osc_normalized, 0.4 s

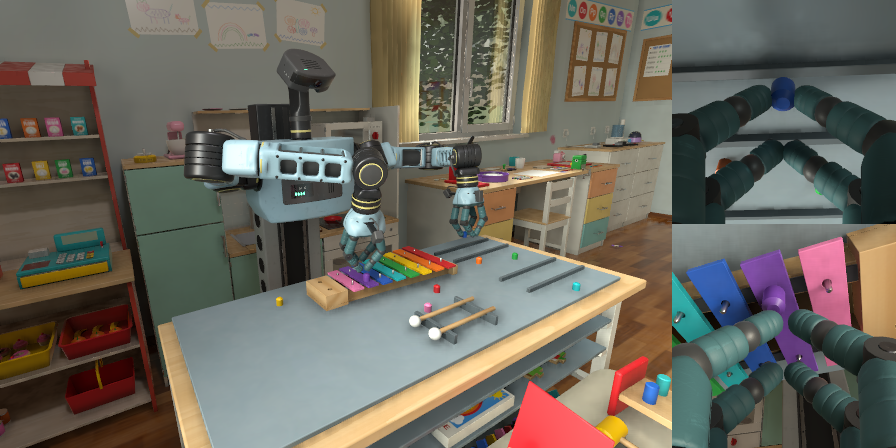R 430 -46 88, -24 7 -97, -28 -96 0, 2, tips 18 -8 130, 19 10 130, -19 8 131, -19 -8 130. L 372 377 62, 13 -1 -99, 5 100 0, 10, tips 19 12 131, 19 -14 131, -19 -7 128, -19 7 128. Base. Camera 1058 -470 390, -83 48 -27, 51 86 -4

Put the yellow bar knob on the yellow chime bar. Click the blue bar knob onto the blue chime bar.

[-0.159, -0.462, -0.013, 0.000, -0.003, -0.314, 0.57, 0.000, -0.058, -0.001, 0.000, 0.035, -0.001, 0.000, 0.058, 0.001, 0.000, -0.056, 0.000, 0.141, -0.558, 0.065, -0.010, -0.009, -0.158, 1.00, 0.000, 0.000, 0.000, 0.000, 0.000, 0.000, 0.000, 0.000, 0.000, 0.000, 0.000, 0.000, 0.000, 0.000, 0.000]
